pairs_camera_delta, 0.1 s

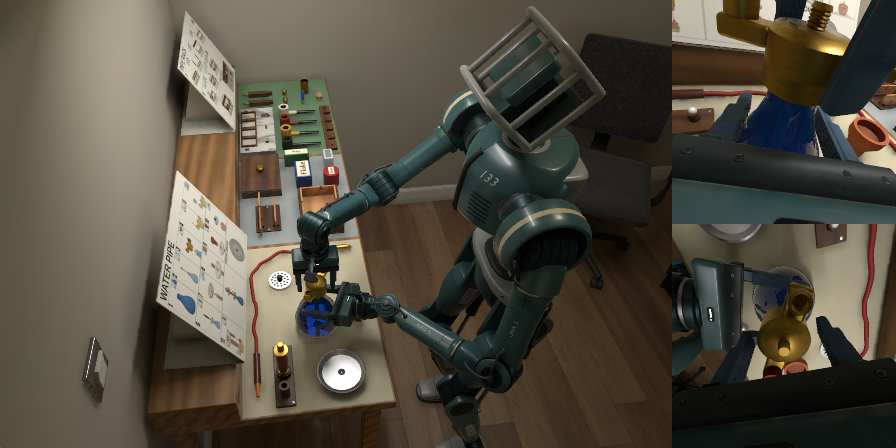R -51 154 1432, 0 70 71, -99 9 -9, 72. L -64 200 1483, -94 -6 33, 28 -68 67, 72. Base. Camera 1291, 0 -70 -71

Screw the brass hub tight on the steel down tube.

R: position x=+0 y=-17 z=-14 rotation rx=-0.1 ry=-0.4 rz=+0.3 | L: position x=+0 y=+5 z=+5 rotation rx=-0.2 ry=+0.3 rz=-0.6 grip=-9
